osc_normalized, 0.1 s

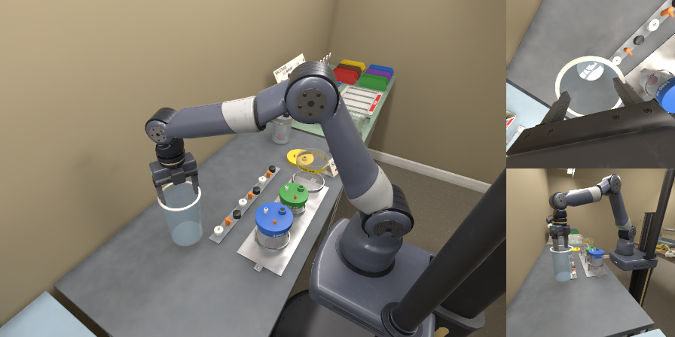R 567 196 1092, 0 0 -100, -50 -87 0, 84. Base. Camera 114 561 1636, 39 -67 -63, -86 -52 2

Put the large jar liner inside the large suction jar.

[-0.077, -0.144, 0.068, 0.000, 0.000, 0.000, -0.56, 0.000, 0.000, 0.000]
